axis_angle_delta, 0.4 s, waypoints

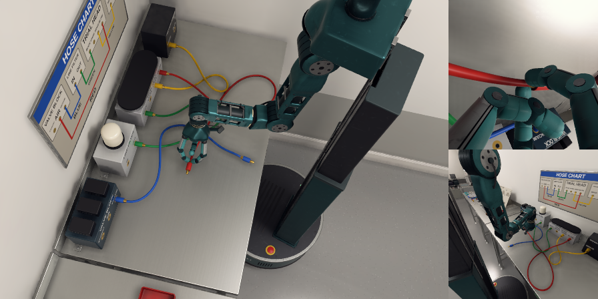R 338 226 46, -13 57 -81, -25 77 59, 18, tips 0 29 104, 10 6 149, -10 6 150. Base. Camera 5 755 1440, 16 -40 -90, -88 -47 5

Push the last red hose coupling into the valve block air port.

position: -2.6 8.4 3.9; rotation: 0.20 0.08 -0.98 26.1; gripper: 0.3; thumb: 0.0 0.0 0.0; index: -1.5 -0.9 -1.1; middle: 1.6 -1.0 -1.1
base: 0.0 0.0 0.0
